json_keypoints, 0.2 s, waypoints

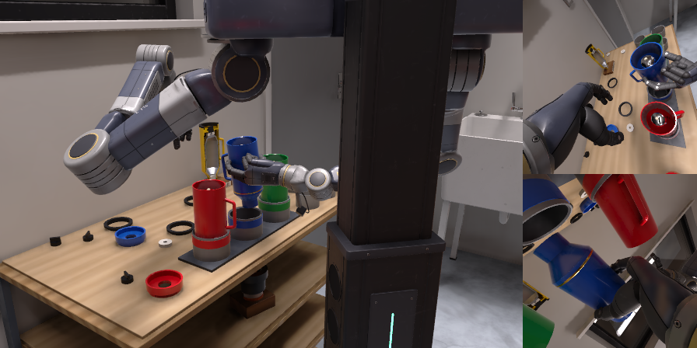R 464 153 239, 93 28 24, -26 96 -11, 79, tips 15 0 125, 24 94 126, 7 93 125, -10 43 55, -22 42 51. L 402 326 327, -1 0 -100, -97 25 1, 68, tips 15 -5 124, 24 -89 125, 7 -89 125, -10 -40 66, -21 -39 59. Base. Camera -784 312 615, 94 -15 -31, -16 -99 -1
{"right": {"points": [352.4, 120.2, 210.7, 476.9, 105.8, 244.5, 451.5, 201.0, 233.4], "thumb": [15.1, -0.4, 125.1], "index": [24.1, 94.4, 126.1], "middle": [6.5, 93.3, 125.4], "ring": [-10.0, 42.7, 55.5], "little": [-22.0, 42.4, 50.9]}, "left": {"points": [402.8, 326.1, 446.6, 359.1, 336.7, 326.9, 444.7, 314.7, 326.3], "thumb": [14.8, -5.3, 124.2], "index": [23.8, -88.6, 125.1], "middle": [6.5, -88.6, 125.2], "ring": [-10.0, -40.4, 65.7], "little": [-21.1, -38.8, 59.5]}, "base": [0.0, 0.0, 0.000]}

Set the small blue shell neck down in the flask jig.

{"right": {"points": [353.0, 117.8, 212.4, 477.5, 114.4, 238.2, 451.3, 194.5, 237.3], "thumb": [14.7, 33.5, 123.1], "index": [23.4, 78.1, 127.0], "middle": [5.5, 73.8, 123.0], "ring": [-10.1, 43.0, 55.2], "little": [-21.7, 42.4, 50.9]}, "left": {"points": [402.6, 325.9, 446.7, 358.9, 336.7, 327.0, 444.7, 314.7, 326.4], "thumb": [14.7, -5.4, 124.2], "index": [24.3, -88.3, 125.3], "middle": [6.9, -88.4, 125.5], "ring": [-10.1, -40.2, 66.0], "little": [-20.7, -38.8, 59.7]}}
